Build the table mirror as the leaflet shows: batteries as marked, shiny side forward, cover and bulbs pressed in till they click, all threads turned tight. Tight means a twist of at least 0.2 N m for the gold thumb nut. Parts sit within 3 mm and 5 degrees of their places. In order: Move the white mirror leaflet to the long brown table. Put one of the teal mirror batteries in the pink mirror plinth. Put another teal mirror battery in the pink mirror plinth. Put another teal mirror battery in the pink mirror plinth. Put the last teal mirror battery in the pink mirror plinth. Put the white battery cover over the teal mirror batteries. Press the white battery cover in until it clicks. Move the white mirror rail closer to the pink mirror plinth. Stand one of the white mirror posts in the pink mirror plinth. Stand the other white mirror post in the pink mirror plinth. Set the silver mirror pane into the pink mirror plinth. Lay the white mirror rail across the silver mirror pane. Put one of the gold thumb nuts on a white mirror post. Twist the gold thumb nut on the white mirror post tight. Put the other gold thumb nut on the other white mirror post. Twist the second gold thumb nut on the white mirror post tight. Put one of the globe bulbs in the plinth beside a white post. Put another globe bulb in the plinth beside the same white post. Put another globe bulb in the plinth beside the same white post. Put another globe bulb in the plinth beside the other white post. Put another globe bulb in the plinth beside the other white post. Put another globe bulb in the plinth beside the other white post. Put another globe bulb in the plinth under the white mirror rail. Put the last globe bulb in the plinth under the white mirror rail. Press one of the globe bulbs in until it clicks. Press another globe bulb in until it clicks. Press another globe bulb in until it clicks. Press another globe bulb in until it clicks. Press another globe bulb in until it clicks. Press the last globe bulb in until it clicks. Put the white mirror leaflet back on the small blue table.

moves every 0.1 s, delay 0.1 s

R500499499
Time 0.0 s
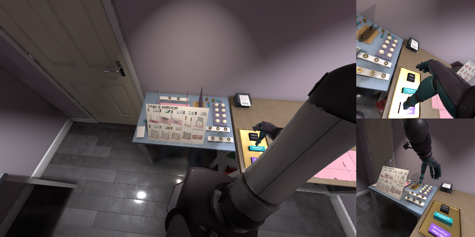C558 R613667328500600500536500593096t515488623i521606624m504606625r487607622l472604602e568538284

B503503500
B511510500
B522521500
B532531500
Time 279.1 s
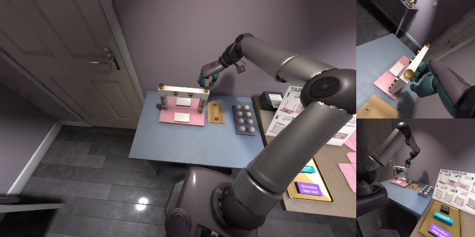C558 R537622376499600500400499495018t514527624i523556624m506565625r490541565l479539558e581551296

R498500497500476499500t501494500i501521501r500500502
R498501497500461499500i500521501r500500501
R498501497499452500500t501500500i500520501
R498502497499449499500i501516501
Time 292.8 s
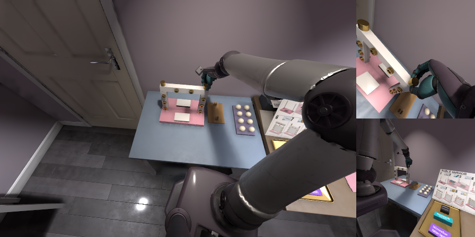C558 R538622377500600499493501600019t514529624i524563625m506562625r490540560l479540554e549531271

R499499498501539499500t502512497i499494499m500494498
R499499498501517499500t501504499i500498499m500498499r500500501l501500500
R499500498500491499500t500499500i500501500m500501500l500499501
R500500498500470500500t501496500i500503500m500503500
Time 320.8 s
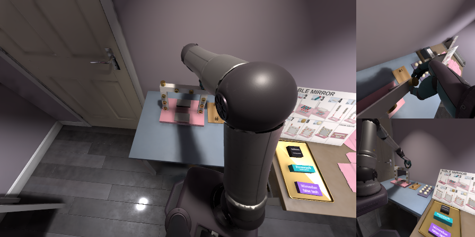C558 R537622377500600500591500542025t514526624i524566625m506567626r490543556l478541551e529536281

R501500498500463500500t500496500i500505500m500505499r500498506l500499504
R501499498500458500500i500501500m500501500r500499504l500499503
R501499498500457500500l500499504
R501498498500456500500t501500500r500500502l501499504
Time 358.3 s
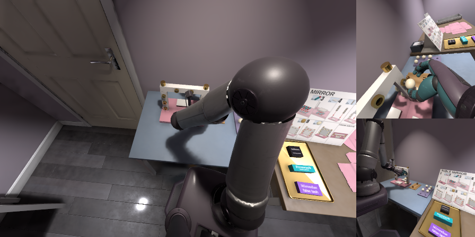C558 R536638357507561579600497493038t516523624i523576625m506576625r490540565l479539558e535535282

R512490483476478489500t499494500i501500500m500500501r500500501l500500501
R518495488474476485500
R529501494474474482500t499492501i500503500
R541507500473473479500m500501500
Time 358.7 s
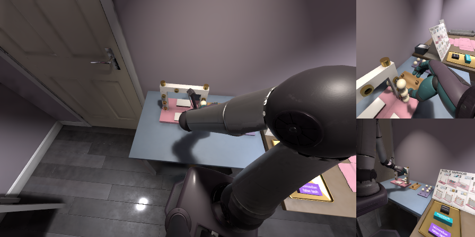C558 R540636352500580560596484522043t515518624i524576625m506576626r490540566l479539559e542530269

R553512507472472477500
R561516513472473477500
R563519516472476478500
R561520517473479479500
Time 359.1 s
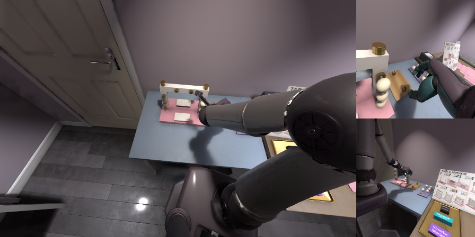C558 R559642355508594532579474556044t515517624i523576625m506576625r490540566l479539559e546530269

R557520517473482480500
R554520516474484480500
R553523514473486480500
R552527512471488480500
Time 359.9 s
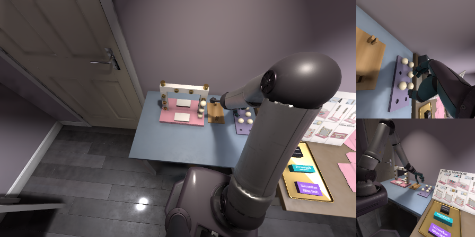C558 R594661361546586477551496586044t515517624i523576625m506576625r490540566l479539559e552543297

R516527495
R508516496497500498500
hold
hold
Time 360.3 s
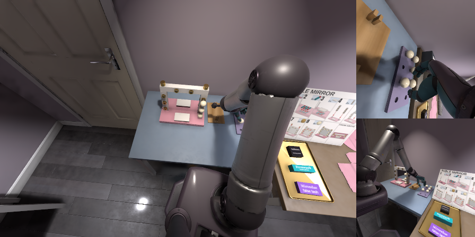C558 R598668360549582471551500586044t515517624i523576625m506576625r490540566l479539559e552548304

hold
hold
R502507498500501500500
R504515497
R506521496
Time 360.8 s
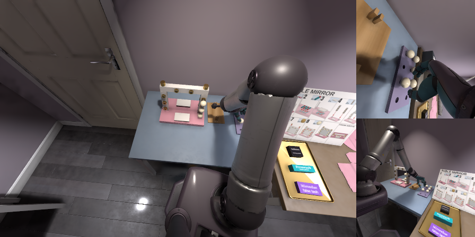C558 R599670359549582471552500586044t515517624i523576625m506576625r490540566l479539559e553549305

R506522496
R505518496
R504513497500500500500t500506500i500496500m500495500
R503508497
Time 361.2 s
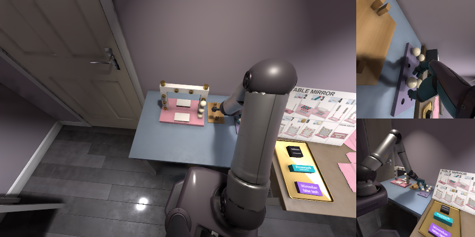C558 R600676358549582470552500585042t515518624i523576625m506575625r490540566l479539559e553553309

R502504498i500496500m500495500
Rt500504500i500496500m500495500
Rt500504500i500496500m500495500
R500500499t500504500i500496500m500495500
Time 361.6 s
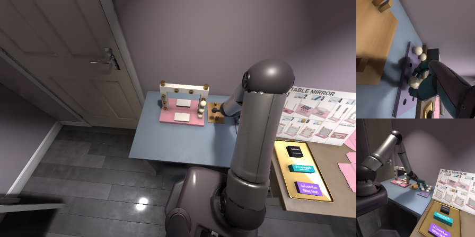C558 R601677358549582470552500586030t515524624i523570625m506569626r490540566l479539559e553554310

Rt500499500i500496500m500499500
Rt500499500i500496500
Rt501506499i500499500m500497499
Rt502517496i500496499m500492497r500500497l500500498
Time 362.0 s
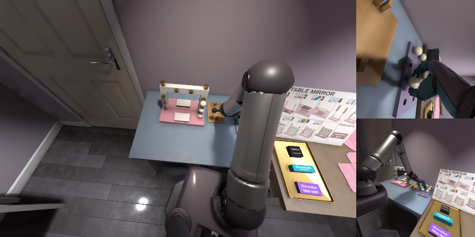C558 R601677358549582470552500586029t515523625i524567625m506568626r490540566l479539559e553554310

R501498499t502516497m500493498l501500497
R501491499t501515496i499495498m499492497r500500497
R501481499t501517496i499493498m499491497r500500497l501501498
R499471498t501518495i499492498m499490496r500500497l500500498
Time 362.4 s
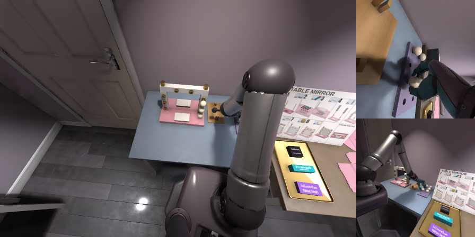C558 R601675358549582470552500586026t516526624i524568625m506567625r490540563l479540556e553553309

R496465497503501502500r500500497l500500498
R482463493509504508500r500500497l500500498
R465464488517508513500i499493498l500501498
R447472485522512515500r500501497l500501498
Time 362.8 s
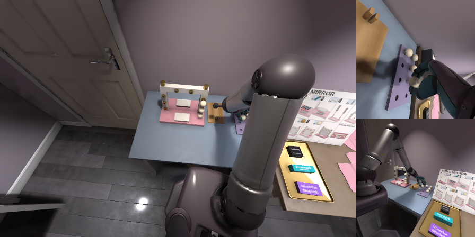C558 R595664357542587476555496583025t516527624i524567625m506567625r490540559l479540554e553544298

R434482484524516514500
R427492486523520511500t501520494i499492498m500489496l500501498
R423499488522522509500t501522493i498491498m500488496r499501499
R422503488522522508500t501525491i498489497m500487495
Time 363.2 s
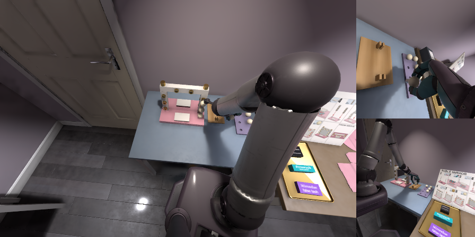C558 R572660353526596494572484568025t516527624i524567625m506567625r490541557l478541551e546538290

R422506489522522507500
R422507489522523507500t501524492r500501499e460512512
R422508490523523507500
R422508491524522507500
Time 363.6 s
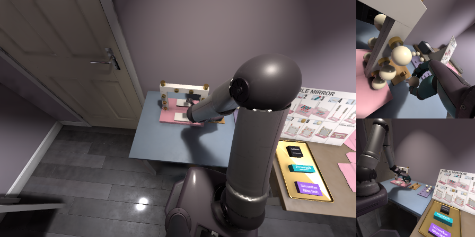C558 R546662351520597514588476542025t515527624i523567625m506567625r490542556l478542551e534542293

R422508492525521507500
R421507494527520508500
R421508496528519509500t500521494i499491498m500488496
R421509500530516510500t500516495i499493498m500490497
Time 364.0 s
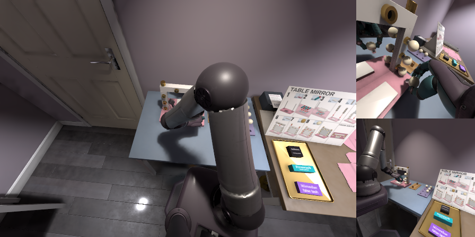C558 R519665350518591538596476513025t515527624i523567625m506567625r490543556l478542551e518549297

R422510505531514510500e444536502
R424513512532511511500e444540499
R428515518532508512500
R437517524529504512500
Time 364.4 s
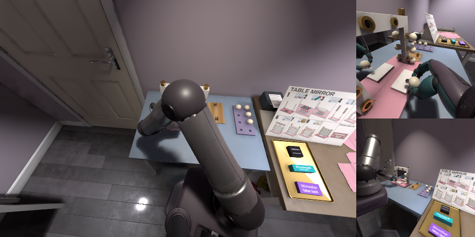C558 R494668355515574565599487492025t515526624i523567625m506567625r490543556l478542551e500562298

R447517528525501511500
R464513530517500508500t501520494i499492498m499489496
R480508529511499505500t501522493i499491497m499488495
R493503521t501525492i499490497m500487495
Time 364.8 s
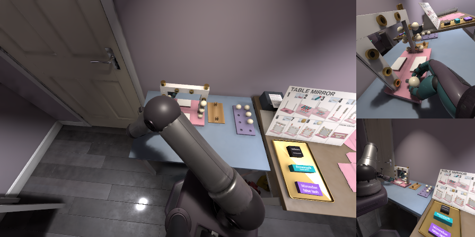C558 R479672365510559580599499488025t515526624i524567625m506567625r490543556l478542551e491574299

Rt501521494i499492498m500489496
Rt501517496i499494499m500491497
Rt501517495
hold
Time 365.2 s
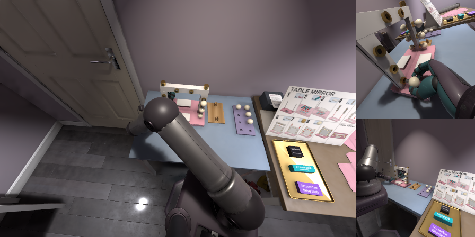C558 R479673368509557582599500489025t515526624i524567625m506567625r490543556l478542551e490575300

hold
R501499501
R501498503500501500500
R501498505
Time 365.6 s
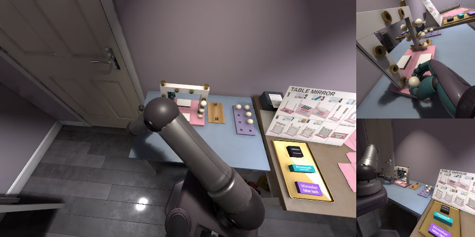C558 R479673368509557582599500489025t515526624i524567625m506567625r490543556l478542551e491575300

R501498505
R501499506
R501499506
R501499505
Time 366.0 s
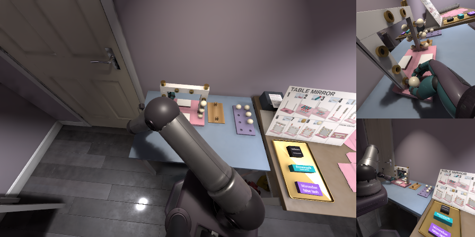C558 R479672370509557581599500488025t515526624i524567625m506567625r490543556l478542551e491576301

hold
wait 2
R501499500t501513497i499495499m500493498
Rt500504499i500498499m500497499
Rt500499500i500501500m500501500
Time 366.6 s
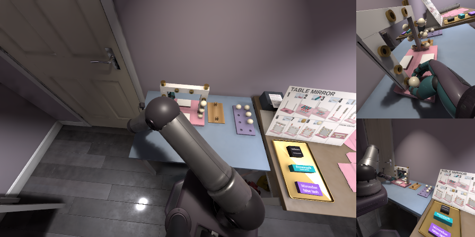C558 R479672371509557581599500488026t515526624i524567625m506567626r490543556l478542551e491576301

Rt500497500i500503500m500503500
Rt500495500i500505500m500505500
R501500500t501488500i500512500m500513499r500500503l500500503
Rt501490500i500509500m500510500r500499504l500499503
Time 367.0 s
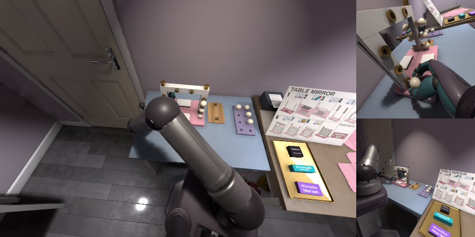C558 R479672372509557581599500488038t514520624i524573625m506574625r490542557l478542551e491576301

Rt500494500m500506500r500498507l501498506
Rt500499500r500499504l500499504
R500498497r500501503l500500503
R499492489r500500502l500500502
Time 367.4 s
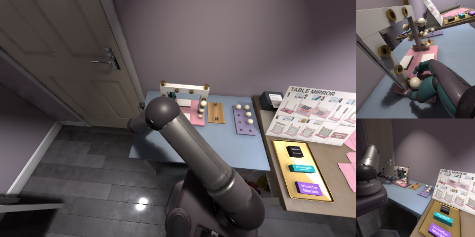C558 R479672372509557581599500488050t515514624i524579625m506580625r490541563l478540557e491576301

R499485479t500501500r500499503l501499503
R502479472498500501500t500508499i500497500m500497499l501499502
R509475470494500501500t500503500m500497500
R526473472486499503500t501509499i500495500m500495499r500500499l500500499e531454489
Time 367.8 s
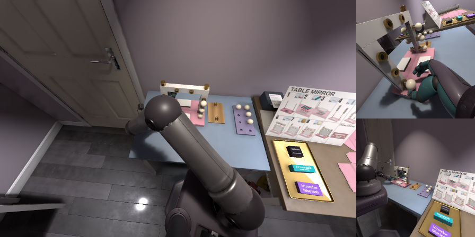C558 R480667364509559580599501489043t515519624i524577625m506578625r490540566l479539559e493569298

R545472475478498504500t500499500i500500501m500500501r500500501l500500501e549445491
R562474480475498505500t500498500i500501500m500500501l500500501
R572477483474498505500m500501501r500500501l500500501
R577482487476499504500
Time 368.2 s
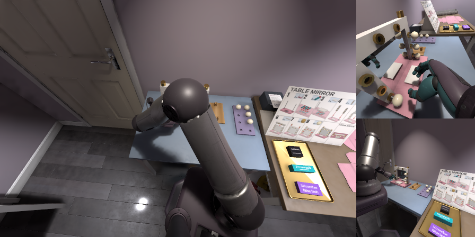C558 R497660356504578563600503491043t515518624i524576625m506577626r490540566l479539560e511551295

R578484490478499504500
R579487494480499503500
R580488497481499503500
R581489499482500502500
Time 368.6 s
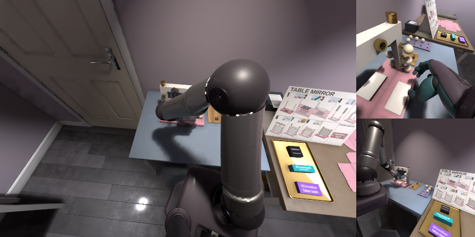C558 R522656354500591542600505491044t515518624i524577625m506577626r490540566l478539560e531540290

R581490501482501502500e539487487
R580490504482501502500e534492492
R580491506481501502500e532497498
R580492509481501502500e531501505
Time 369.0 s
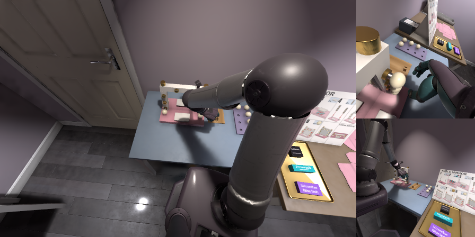C558 R549653354497597522599505489044t515518624i524577625m506577626r490540566l478539560e544537287

R580493511480501502500
R580494513479501502500
R580497514477501502500
R580501515475502502500
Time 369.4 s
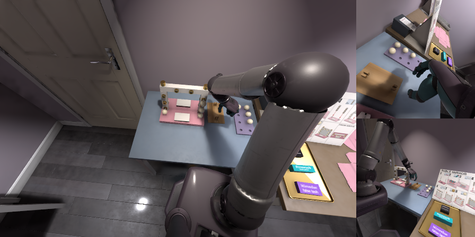C558 R575651358495600499599505486044t515518624i524577625m506577626r490540566l478539560e554540293

R579506516473503503500
R578513514471503503500
R576521512470503503500
R568529506471503503500e531568551
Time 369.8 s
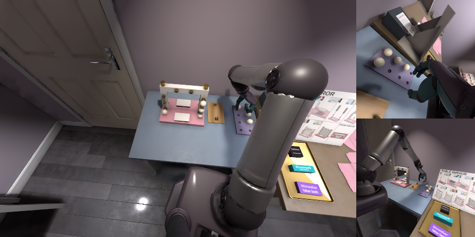C558 R600654362491594467598503482044t515518624i524577625m506577626r490540566l478539560e566555308

R557534502474503502500
R538534497482502501500
R522531494489501500500
R509521494495501500500
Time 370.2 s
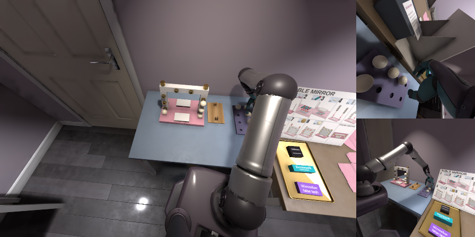C558 R615665361488583445598500478044t515518624i524577625m506577626r490540566l478539560e573574320

R503511496
hold
hold
hold
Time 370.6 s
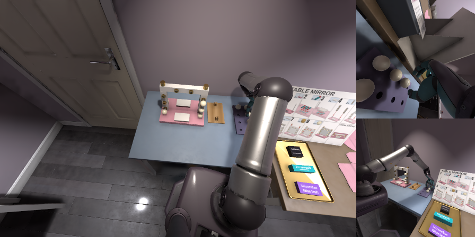C558 R616668360488582444598500478044t515518624i524577625m506577626r490540566l478539560e574576321

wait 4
R499500499
hold
hold
R500507496
R500515492
R500521490501500500500
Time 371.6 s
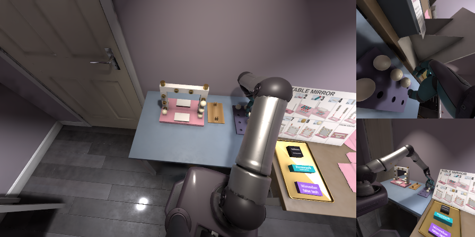C558 R616669360488582444598500478044t515518624i524577625m506577626r490540566l478539560e574577321

R499522490
R499519492
R499514494t500505500i500495500m500494499
R500509496
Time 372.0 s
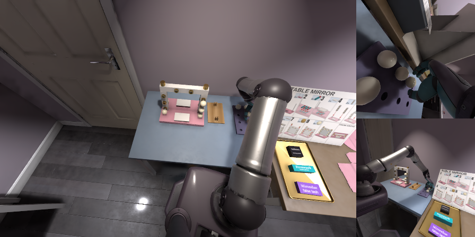C558 R615676357488582444598500478044t515518624i524577625m506577626r490540566l478539560e575578322

Rm500494499
Rt500503500i500496500m500495500
Rt500503500i500496500m500496500
R500500499i500496500m500496500
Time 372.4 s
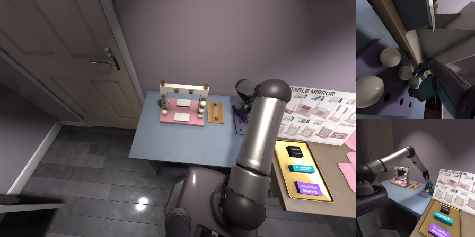C558 R615678357488582444598500478032t515523624i524570625m506569625r490540566l478539560e575579322

Rt500503500i500496500m500495500
Rt500498500i500496500m500501500
Ri500498500m500501500
R500495499t501510498i499497499m500496498r500500499l501500499
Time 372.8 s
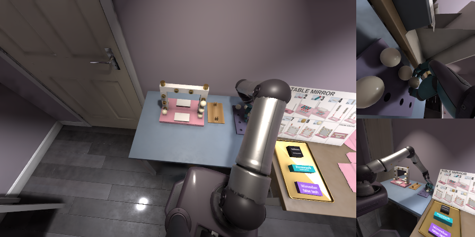C558 R615678357488582444598500478030t515522624i524567625m506567625r490540566l478539560e575579322

R500486499t502519496i499493498m500491497r500500497l501500497
R500475499t501512498i499496499m500494499
R499467498501500500500t500513497i499494498m500493498r500500497l501500497e494480492
R489462497506500499500t500515496i499492498m499492497r500500497l501500497
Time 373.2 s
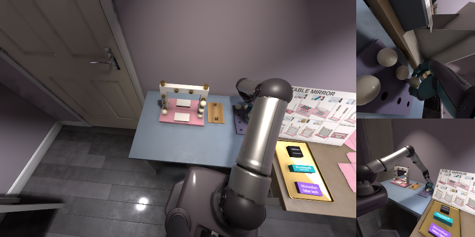C558 R615673357488582445598500478026t515525624i524566625m506566625r490540564l479539557e575575320

R473460495515502497500t501516496m499491497r500500497
R453463493523503496500r500500497l500500498
R437469490528503494500r500500497l500500498
R427478487529502494500t501519495i499491498m500491497l500500498
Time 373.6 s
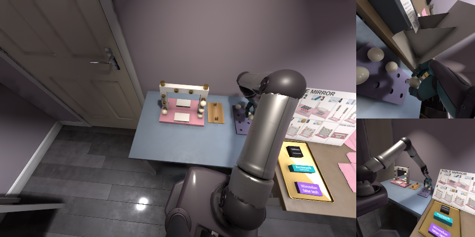C558 R606661356490591460597500476026t515525624i524566625m506566625r490540560l479539555e567557309

R421486485528501494500t501521494i499490497m500490496r500501497l500501498e458453459
R420492484526501495500t502524492i498489496m500488495e458463464
R420495484523500495500l500501499
R421496484522499495500t502525492i498488496m500487495r499501499l500501499
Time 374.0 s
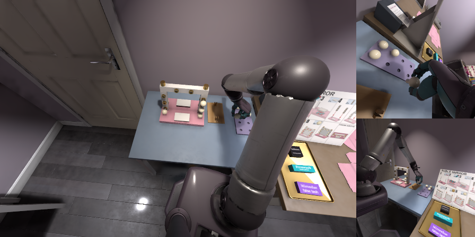C558 R580657353497600491597501475025t515525624i524565625m506566625r490541557l479540552e554543297

R421497485521499496500
R420498487520498496500
R420499489520498496500r500502499l500501499
R420499491520498496500t501522494i499490498m499488496
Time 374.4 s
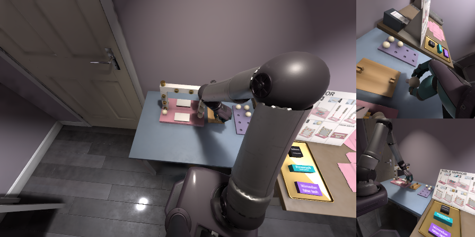C558 R554656350502599515597501477025t515525624i524565625m506566625r490541556l478541551e542539291

R420500493520498496500t501518495i499492498m499490496
R420501496521498496500m500490497e456509501
R420501500521497496500e451514504
R421502505523497496500
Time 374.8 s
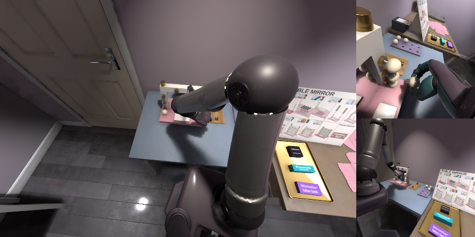C558 R528656349507593537598501480025t515525624i524565625m506566625r490543556l478542551e529541291

R422502509523496496500
R422503513525496496500
R423504518525496496500t501519495i499491498m499489496
R428505521526496496500t501518496i499492498
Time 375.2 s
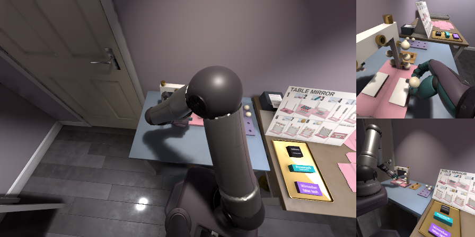C558 R502657354509579560599500485025t515525624i524565625m507566626r490543556l478542551e511550293

R435505524524496496500t501520494i498491497m499488495
R450504526520497497500t502523493i498490497
R468503527514498498500t502526491i498489496m500487494
R485501523t502526492
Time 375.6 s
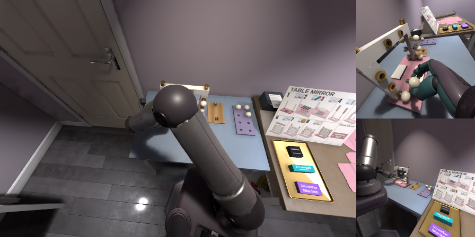C558 R481658363510561579599500488025t515525624i524565625m506565625r490543556l478542551e496563295

R495500515504499500500
Rt501518495i499492498m499490496
Ri499493498
hold
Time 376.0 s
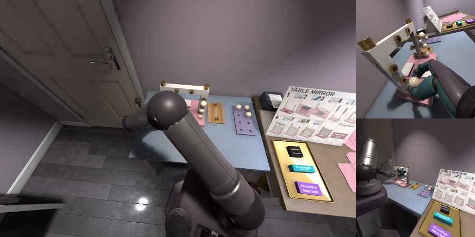C558 R479658368509557582599500489025t515525624i524565625m506565625r490543556l478542551e495565296

hold
R501499500499499500500
R502498502498498500500e500498498
R503498503
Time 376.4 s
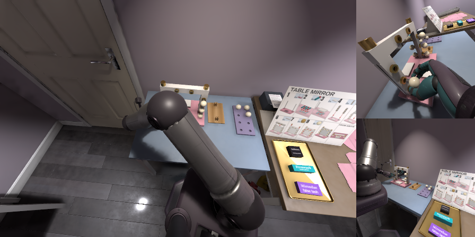C558 R479658368509558581599500490025t515525624i524565625m506565625r490543556l478542551e495565296

R503498504498498500500
R502499505
R502499506
R501499505
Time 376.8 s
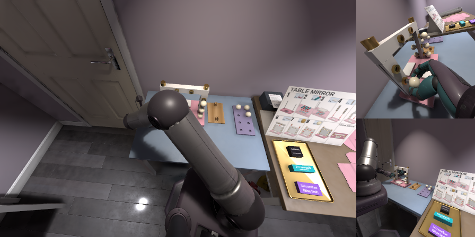C558 R479658370507559580600499491025t515525624i524565625m506565625r490543556l478542551e496564296

R501499505
R501499504
hold
hold
